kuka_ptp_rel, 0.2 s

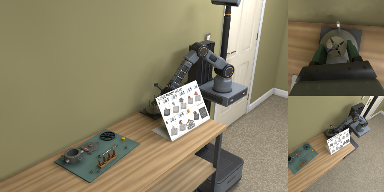R joints 106 45 99 -78 36 -56, -198 -489 91, -65 -20 -73, -29 96 0, 57. Torso joints 572. Base. Camera 1194 -1890 1097, -66 61 -43, 68 73 -2

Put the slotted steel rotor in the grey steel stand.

PTP_REL {A1 1.39, A2 -0.77, A3 -1.30, A4 4.60, A5 0.24, A6 -4.33}
GRIP(72.4)
SET_base({forward 0.4, left 0.0, turn_left 0.15})
